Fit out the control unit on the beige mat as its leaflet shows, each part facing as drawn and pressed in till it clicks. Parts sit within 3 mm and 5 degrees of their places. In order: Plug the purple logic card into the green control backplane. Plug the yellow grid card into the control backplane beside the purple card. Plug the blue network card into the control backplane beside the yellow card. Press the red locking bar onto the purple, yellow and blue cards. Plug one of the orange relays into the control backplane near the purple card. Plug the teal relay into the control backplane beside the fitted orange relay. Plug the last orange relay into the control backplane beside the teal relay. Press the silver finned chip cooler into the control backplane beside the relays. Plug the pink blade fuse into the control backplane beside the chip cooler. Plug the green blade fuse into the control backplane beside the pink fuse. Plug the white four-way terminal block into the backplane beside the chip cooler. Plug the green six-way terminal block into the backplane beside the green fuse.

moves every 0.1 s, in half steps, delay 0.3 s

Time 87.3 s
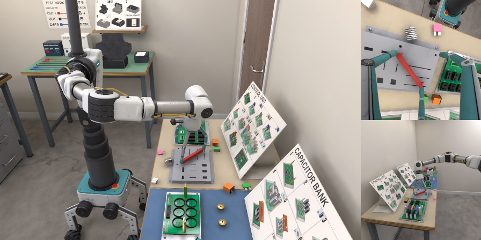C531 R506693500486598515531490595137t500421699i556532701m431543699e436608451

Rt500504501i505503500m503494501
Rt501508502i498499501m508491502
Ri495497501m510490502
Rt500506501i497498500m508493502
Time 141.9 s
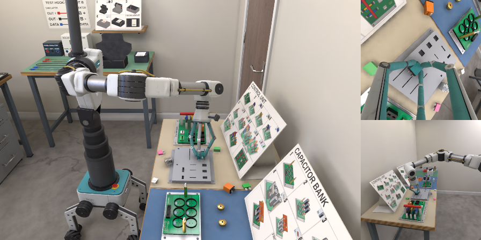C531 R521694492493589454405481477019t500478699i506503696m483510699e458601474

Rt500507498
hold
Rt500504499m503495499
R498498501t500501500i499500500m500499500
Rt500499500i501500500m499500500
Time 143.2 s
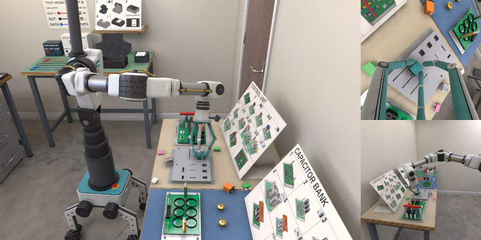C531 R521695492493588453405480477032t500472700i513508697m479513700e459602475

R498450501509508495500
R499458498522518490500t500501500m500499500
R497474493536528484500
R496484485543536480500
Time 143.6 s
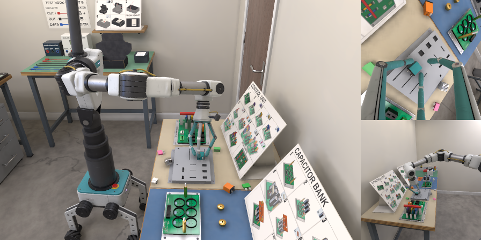C531 R521692492493588453405480477045t500470700i525514699m475515700e458601475

R497488484547540482500
R497492484549544484500
R497494484550544488500
R496498483551544490500
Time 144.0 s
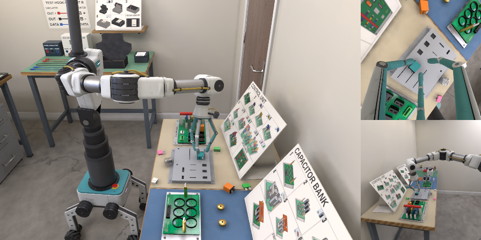C531 R521687492495596473401492490045t500471700i525514699m475514700e449601463

R496500483552544494500
R497502484552544497500
R499504486552542501500e449542462
R497506487554542503500
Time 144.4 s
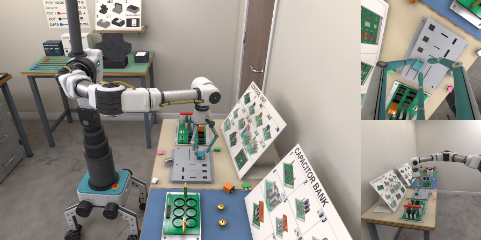C531 R521687491499600503401499515045t500471700i525514699m475514700e438608452

R497508487553540506500
R497510490552540510500
R498510491547534511500
R499508496539528510500
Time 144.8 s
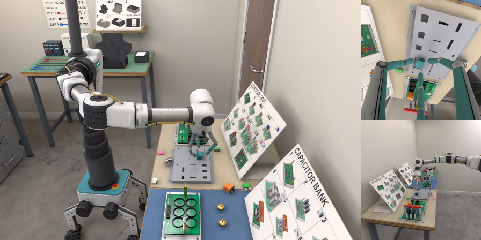C531 R521688490503595530407492536045t500471700i525514699m475514700e432613447

R499504498526518507500
hold
R498498504506504501500
hold
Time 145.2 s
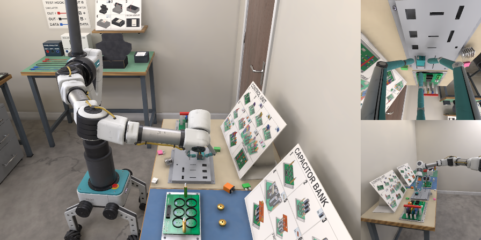C531 R521689490507583555417474550045t500471700i525514699m475514700e426621444

hold
hold
hold
hold
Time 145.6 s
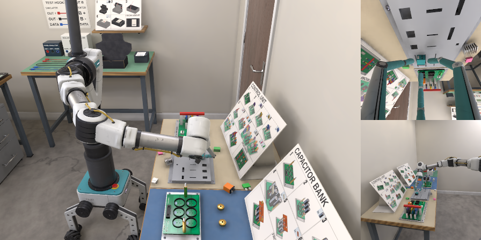C531 R521689490508580560420470552045t500471700i525514699m475514700e426622444

hold
R497498503
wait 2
R497510513500498500500
R498520520
R499530527
R500530526
R499522521
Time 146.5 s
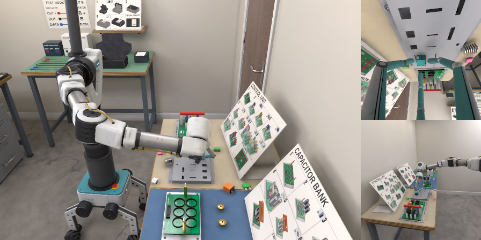C531 R521691491508580560419470551045t500471700i525514699m475514700e426623444

R500512516t500503500i498499501m503499500
Rt500505500i497498501m505498500
Rt500505500i496498500m505497500
Rt500505500i495497500m505497500
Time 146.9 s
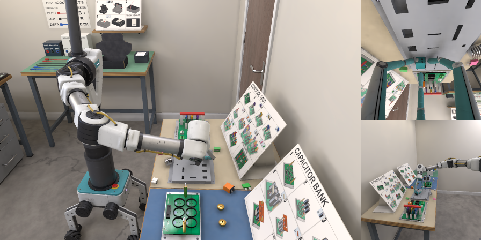C531 R522695495508580560419470551044t500471700i525514699m475514700e427625444

Rt500505500i495497500m505497500
Rt500505500i495498500m505497500
Rt500500499i500500499m505497500
R498496501t500499500m505497500
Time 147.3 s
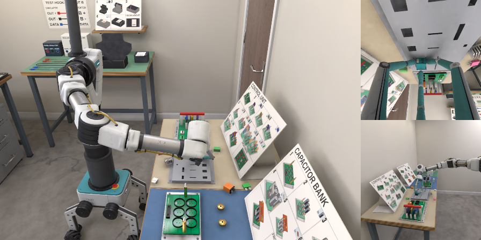C531 R522696495508580560419470551031t500478700i520511700m482511700e427625445

Rt500504499i495496499m503498499
Rt500510498i489493497m509495496
Ri489493497m509495496
Rt500509497i488492496m510494496
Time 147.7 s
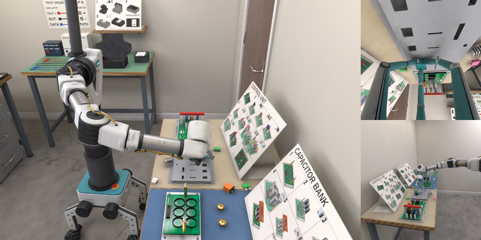C531 R522696495508580560419470551028t500478700i520512699m486508700e427625445

Rt500510497i487489495
Rt500511497i486488495m509495498
Rt500511497i485486494m510495497
Rt500512496i484485493m511494496
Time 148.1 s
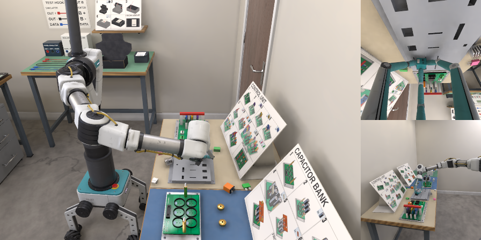C531 R522695495508580560419470551022t500481699i518513700m489506698e427625445

Rt500514496i483484493m513494496
R497488503t500515495i481483492m514493495
R497464503t500516495i480482491m515493494
R497450503488500502500
R499452506468498502500t500517494i479481490m509496497
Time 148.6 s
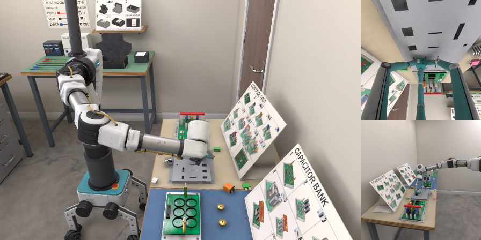C531 R522695495508580560419470551022t500482699i517513700m490506698e427625445

R501468507450498502500i480481490m507496498
R505480506436496503500e539432525
R506486501431496504500t500516495i481479491e553428537
R509490498430496505500
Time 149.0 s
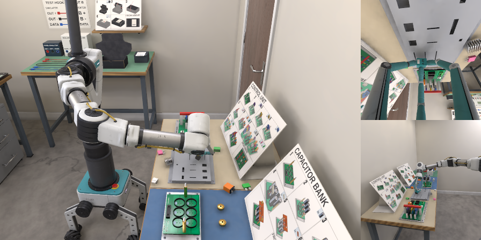C531 R522689495507585552419474553018t500482699i517513699m494504697e429619445

R509494495428498504500
R511500494427498505500i481478490m506497498
R509502492427496505500
R511508494428496507500
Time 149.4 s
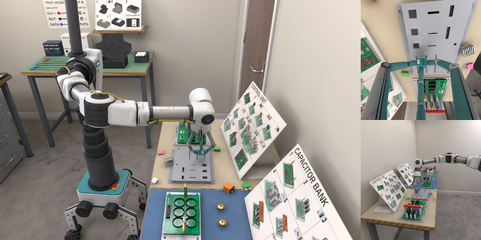C531 R523689492504599515418494558018t500482699i518512700m495504697e438607452

R509512495428496507500i481478490m505498499
R507518499428498507500
R506518501435498506500
R504516505445498506500t501517494m503499499
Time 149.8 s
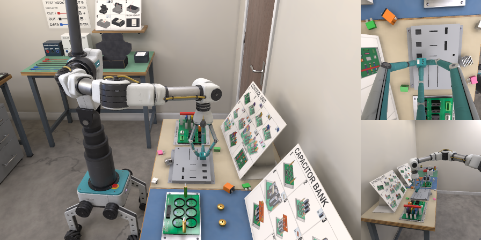C531 R524690488501598478417513555018t500482699i518512700m495504697e447601462

R501510504460498504500
hold
hold
hold
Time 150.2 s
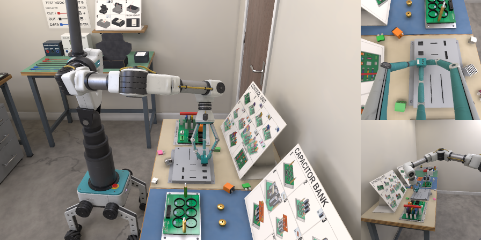C531 R526692485497582443416529546018t500482699i518511700m495504697e460599478

hold
hold
hold
hold
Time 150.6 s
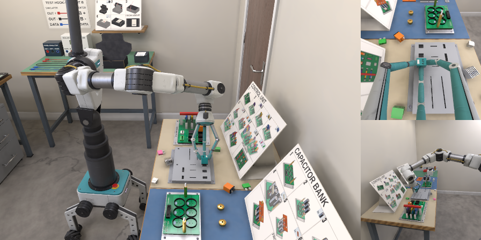C531 R526692485497576435415532542018t500482699i518511700m495504697e463600483

Rt501517494m502498499
hold
hold
R500498500506500501500
R502498499510500500500
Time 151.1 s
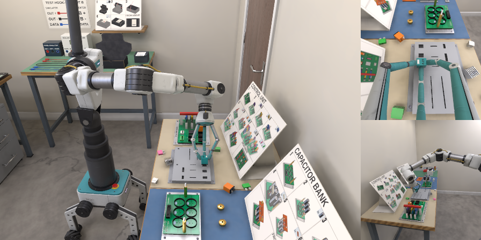C531 R526693485497576435415532542018t500482699i518511699m494504697e463600483

R500498497513502500500
R499500498510502500500
hold
R497502503
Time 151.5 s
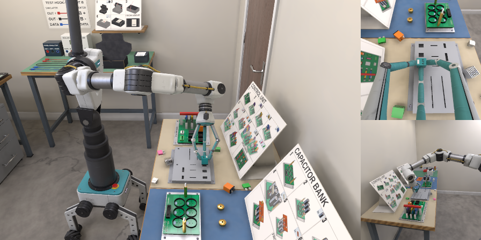C531 R526693485496579439415530544018t500482699i518511699m494504697e462600481

hold
R495500504
R497502503
R498504501
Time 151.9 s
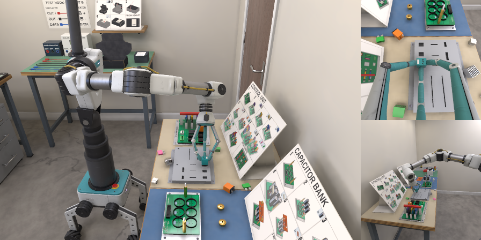C531 R526694485496581441416529545018t500482699i518511699m494504697e461600480

hold
hold
hold
R497500503t501513496i484485493m502499500
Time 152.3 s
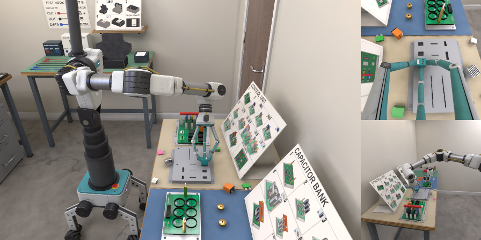C531 R526694485496581441416529545018t500482699i518511699m494504697e461601480

Rt500504499i495494498m501500500
R497502503t500499500i501500500m499500500
Rt500499500m499501500
Rt500499500i502500500m498501500
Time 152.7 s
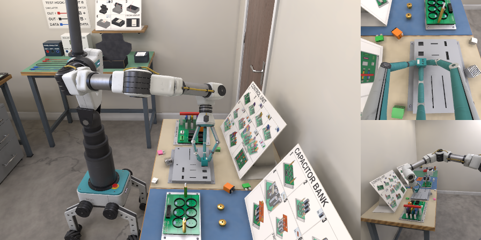C531 R526695485496581441416529545019t500481699i518512700m494504697e461601480

Rt500498500i502501500m497502500
Rt500494500i505502500m493504501
Rt500491500i507503500m485508502
R498488501t500494500i504501500m486507502
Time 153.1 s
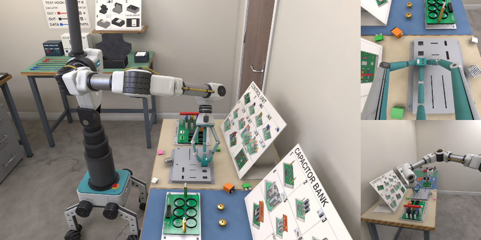C531 R526695485496581441416529545024t500479699i521513700m492505697e462601480

R498468501m491505501
R498450501504502499500i499499500m496502501
R499444498515510493500e479476474
R498452494527520486500t500504500i496497499m503498500e463482451
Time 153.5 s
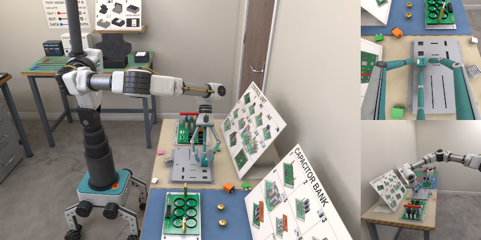C531 R526694485496581441416529545045t500470699i526515700m477513699e461600480

R497460487539528481500i496498500m503498500e450492432
R496466483546534481500t500499501i499500500m501500500e443506423
R494476479549538481500t500502500i496498499m504498499e441512424
R495484478549540484500t500501500i499499500m501500500e443522430
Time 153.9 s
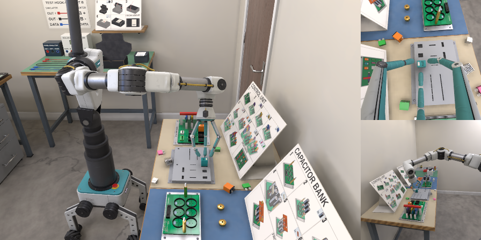C531 R526687485496586449420528554041t500473699i524513699m477513700e458597476

R495490481548540487500t500503499i496498499m503498499
R495496484546536491500t500501500i501500500m499500500
R496502488539532494500
R498504491527524496500i502501501m498501501
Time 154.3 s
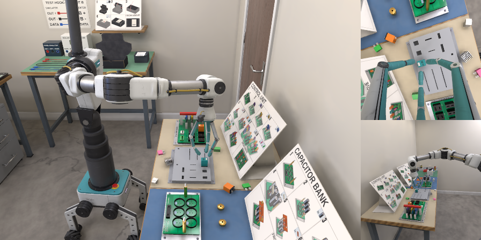C531 R525684483498597476437517576036t500474699i521512699m480512699e448598463

R499502498516514497500
hold
hold
hold
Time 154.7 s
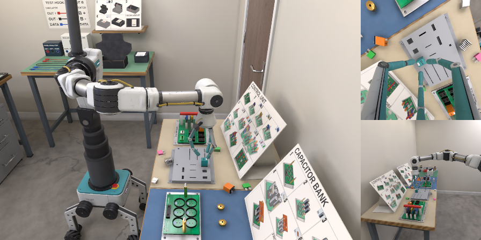C531 R525685482500600499453501589037t500475699i522512700m478512700e440603455

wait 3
R497512503498498501500
R494526502
R494538502
R496538501
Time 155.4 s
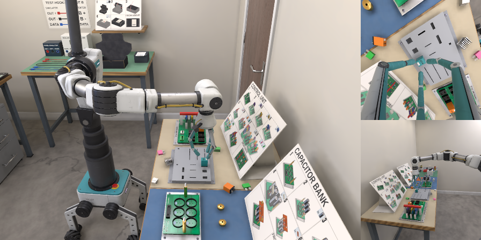C531 R525685482500600500454500589037t500475699i522512700m478512700e440604454

R497526503
R497514503t500502500i497499500m503498500
Rt500504500i495497500m505497500
R498500501t500504500i495497500m505497500
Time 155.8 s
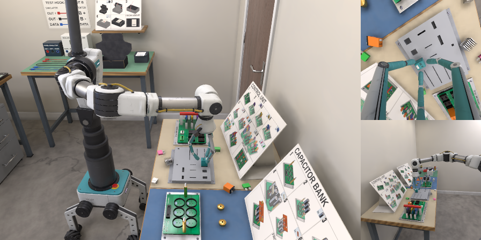C531 R524692482499600499453500588037t500475699i522512700m478512700e441606454

Rt500504500i495497500m505497500
Rt500504500i495497500m505497500
Rt500504500i495497500m501500500
Rt500502499i496498498m504497498
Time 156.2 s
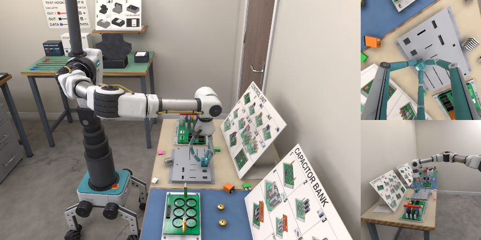C531 R524693482499600499453500588026t500480699i517510700m483509700e441607454

Rt500508497i489494495m512493495
Rt500511496i485492494m517490493
Ri487492495m516491494
hold
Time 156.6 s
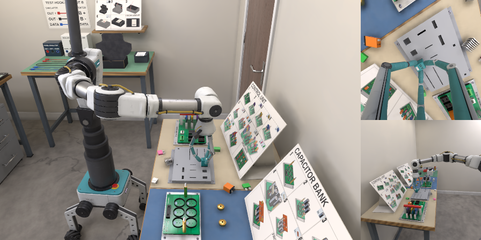C531 R525693482499600500453500588021t500482699i513508699m485508699e441607454

hold
R497472503t500517494i479488491m523486490
R497450503500496500500t500524491i470484486m531481485
R498446504500478500500m531480485
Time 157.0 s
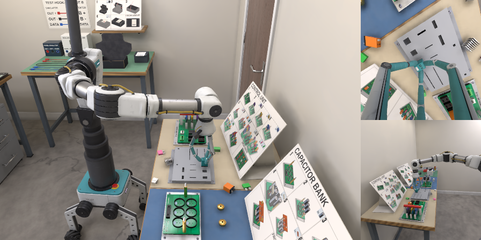C531 R525693482499600500453500588020t500483699i513507699m486509699e441607454

R496462508500458500500i470483485m531480484
R500478516500440500500m532479484
R499484521500432500500
R498486530500428500500
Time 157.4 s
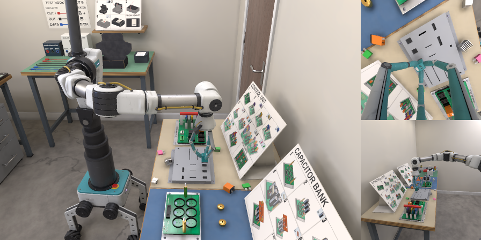C531 R524686482499600500447500585018t500484698i512507699m486509699e440605454

R499488537500428500500
R500488544500428500500e517494515
R501490548500428500500
R499490552500428500500
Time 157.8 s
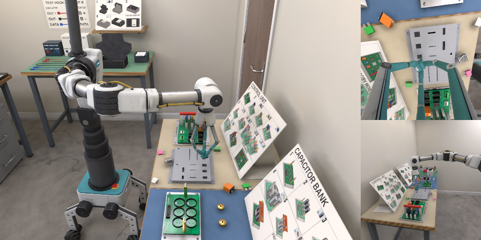C531 R525684486500600500415500553018t500484698i512507698m486508699e441604455

R498492558500426500500i471484486m531479484
R499492562500426500500
R499494565500428500500
R498496568500428500500
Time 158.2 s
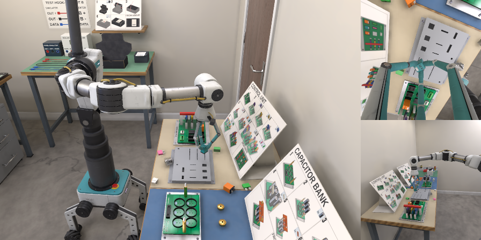C531 R525683494500600499402500518018t500484698i512507698m486508699e443603457

R498496568501428502500
R500496570501426502500
R501496571502426499500
R501500571502428499500e527502530
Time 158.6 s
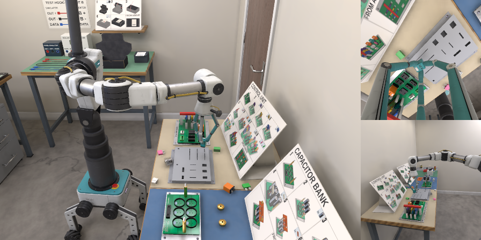C531 R525682504500600499403500475018t500484698i511507699m486508699e447603461

R500500570502428499500i471485486m531478484e524498530
R498502568500428500500e525502531
R499502565500428500500e524506530
R500504564500428500500
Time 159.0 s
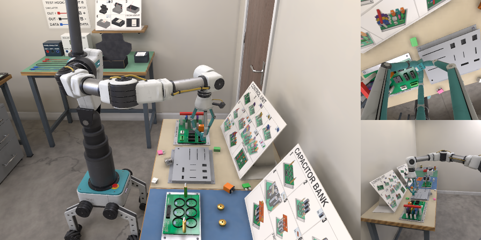C531 R526682518500600500426500433018t500484698i511507698m486508699e453603467

R501504561502426499500
R500504557502426499500
R499506550502426499500
R500508544500428500500
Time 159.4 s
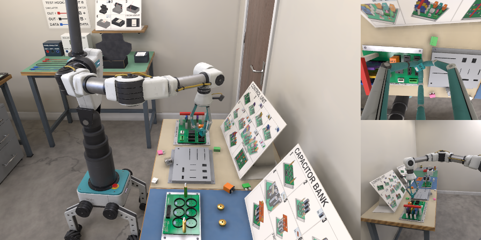C531 R526683528500600500461500408018t500484698i511507698m486508699e457604473

R499510540500428500500
R498510532500428500500
R499508524500432500500
R499508514500440500500
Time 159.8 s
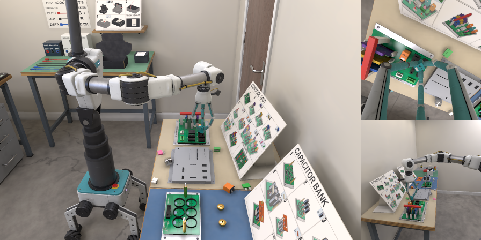C531 R526685536500600500504500400018t500484698i511507698m486508699e460606477

R498506510500450500500
R497504505500468500500
R498500504
hold
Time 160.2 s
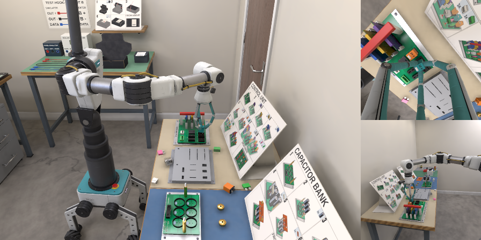C531 R526687539500600500537500407018t500484698i511507698m486508699e461607478

hold
Rt499523491i472484486m531477483
hold
hold
hold
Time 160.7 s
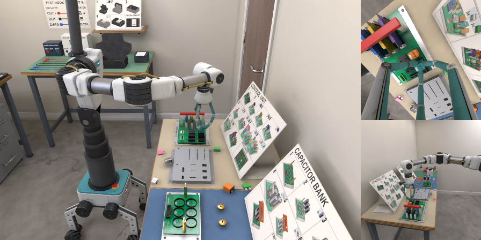C531 R526687539500600500546500411018t500484698i511507698m486508699e462608479

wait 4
R498498501
Rt499524491i473484487m532478483
hold
hold
R498502501497496500500
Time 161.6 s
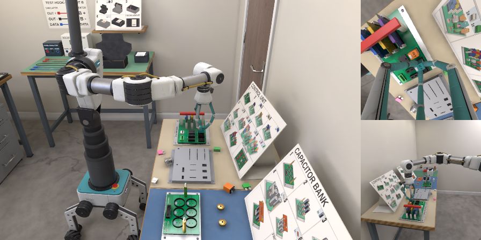C531 R526687539500600500546500411018t500483698i511507698m486507699e462608478

R500508500496494501500
R498510501496494501500
R500512503
R498510501
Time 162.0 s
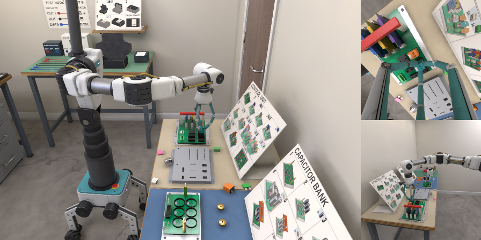C531 R527688539500600500547500412018t500483698i511507698m486507699e462608479

R498512501t499524491i474484487
R498516501t499526490i472483486m535476481
R498520501t499529488i468481483m539474478e503504503
R498526501t499532486i464479480m543472474e501506502
